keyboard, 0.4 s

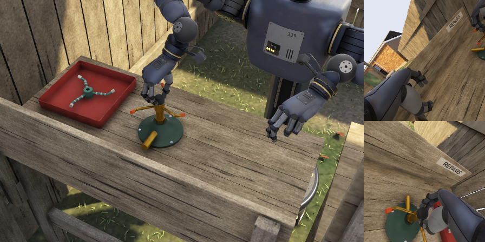R -64 833 924, 1 100 -1, -83 0 -55, 22, tips 10 28 124, 25 65 125, 5 66 125, -10 43 56, -22 42 51. L 261 778 728, -26 94 -22, 79 34 52, 44, tips 15 -18 124, 24 -76 125, 6 -76 126, -10 -40 66, -22 -39 60. Camera 980, 0 71 70, 100 -1 0

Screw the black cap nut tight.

R> e31 x17 thumb 4 1 -1 L> x1
